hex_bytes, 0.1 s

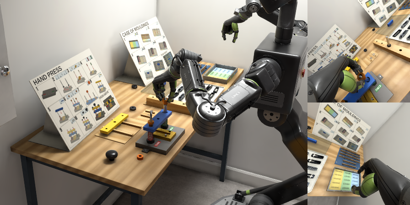R 408 597 2027, 0 100 -1, -69 0 72, 27, tips 15 18 125, 15 75 126, 7 44 74, -10 40 66, -21 39 60. L 61 674 1446, 1 100 1, 75 0 -66, 21, tips 15 -28 124, 24 -63 125, 6 -64 126, -11 -42 56, -22 -42 51. Base. Camera 828, 1 43 90, 100 -2 0

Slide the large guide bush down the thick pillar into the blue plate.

800800800800800800B7F8008008008008008008008008008008008008008008007FC80181E800800800F047ED80880680080080080480E802800800800800800800800800800
